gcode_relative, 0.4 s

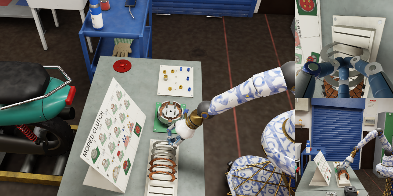R 645 -43 115, 50 -7 -87, -62 67 -41, 0, tips 0 -7 146, 6 3 146, -9 5 146. Base. Camera 835 617 1212, -9 -64 -76, -99 15 -1

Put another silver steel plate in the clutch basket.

G91 G1 X-4.8 Y-10.5 Z47.5 A-7.5 B0.8 C0.0 S0.0
